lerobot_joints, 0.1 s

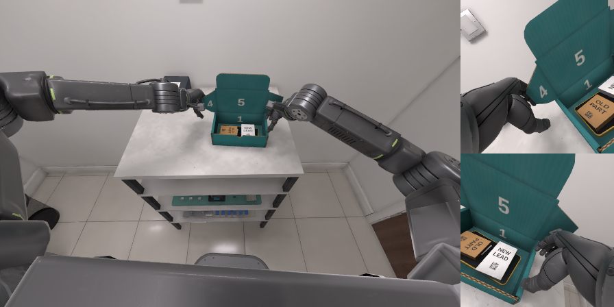R joints 64 41 -66 104 46 -69 70, 577 -110 926, 1 30 -95, 100 -9 -2, 57, tips 13 5 104, 18 74 106, 3 74 105, -10 75 102, -23 76 91. L joints 104 45 -118 108 39 -43 90, 596 130 959, 23 -19 -95, -96 9 -25, 37, tips 13 -15 105, 17 -66 106, 3 -63 105, -10 -64 102, -23 -66 92. Torso joints 692. Base. Camera 123 5 1353, 59 3 -81, 6 -100 0
{"right_j1.pos": 63.5, "right_j2.pos": 41.4, "right_j3.pos": -66.3, "right_j4.pos": 104.0, "right_j5.pos": 46.3, "right_j6.pos": -69.5, "right_j7.pos": 70.5, "right_grip.pos": 71, "right_thumb_x.pos": 12.9, "right_thumb_y.pos": 4.6, "right_thumb_z.pos": 104.3, "right_index_x.pos": 17.7, "right_index_y.pos": 74.4, "right_index_z.pos": 105.7, "right_middle_x.pos": 2.9, "right_middle_y.pos": 73.8, "right_middle_z.pos": 105.2, "right_ring_x.pos": -10.2, "right_ring_y.pos": 75.0, "right_ring_z.pos": 102.2, "right_little_x.pos": -23.1, "right_little_y.pos": 76.2, "right_little_z.pos": 91.3, "left_j1.pos": 104.2, "left_j2.pos": 44.7, "left_j3.pos": -117.6, "left_j4.pos": 108.2, "left_j5.pos": 39.1, "left_j6.pos": -43.4, "left_j7.pos": 90.2, "left_grip.pos": 45, "left_thumb_x.pos": 12.7, "left_thumb_y.pos": -15.2, "left_thumb_z.pos": 104.5, "left_index_x.pos": 17.1, "left_index_y.pos": -65.7, "left_index_z.pos": 105.8, "left_middle_x.pos": 3.3, "left_middle_y.pos": -63.1, "left_middle_z.pos": 105.2, "left_ring_x.pos": -10.5, "left_ring_y.pos": -64.0, "left_ring_z.pos": 102.0, "left_little_x.pos": -22.9, "left_little_y.pos": -65.7, "left_little_z.pos": 91.8, "t1.pos": 692.4, "forward.pos": 0.0, "left.pos": 0.0, "turn_left.pos": 0.0}

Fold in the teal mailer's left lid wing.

{"right_j1.pos": 63.0, "right_j2.pos": 40.9, "right_j3.pos": -66.9, "right_j4.pos": 103.1, "right_j5.pos": 46.2, "right_j6.pos": -69.0, "right_j7.pos": 70.0, "right_grip.pos": 51, "right_thumb_x.pos": 12.9, "right_thumb_y.pos": 10.6, "right_thumb_z.pos": 104.3, "right_index_x.pos": 17.7, "right_index_y.pos": 72.4, "right_index_z.pos": 105.7, "right_middle_x.pos": 2.9, "right_middle_y.pos": 72.6, "right_middle_z.pos": 105.2, "right_ring_x.pos": -10.2, "right_ring_y.pos": 75.2, "right_ring_z.pos": 102.2, "right_little_x.pos": -23.2, "right_little_y.pos": 76.5, "right_little_z.pos": 91.6, "left_j1.pos": 97.6, "left_j2.pos": 45.0, "left_j3.pos": -113.4, "left_j4.pos": 115.5, "left_j5.pos": 18.9, "left_j6.pos": -52.4, "left_j7.pos": 102.6, "left_grip.pos": 44, "left_thumb_x.pos": 12.7, "left_thumb_y.pos": -16.0, "left_thumb_z.pos": 105.0, "left_index_x.pos": 17.6, "left_index_y.pos": -63.1, "left_index_z.pos": 105.7, "left_middle_x.pos": 3.2, "left_middle_y.pos": -63.0, "left_middle_z.pos": 105.3, "left_ring_x.pos": -10.5, "left_ring_y.pos": -63.9, "left_ring_z.pos": 101.9, "left_little_x.pos": -22.9, "left_little_y.pos": -65.8, "left_little_z.pos": 91.8, "t1.pos": 691.4, "forward.pos": 0.1, "left.pos": 0.0, "turn_left.pos": 0.0}
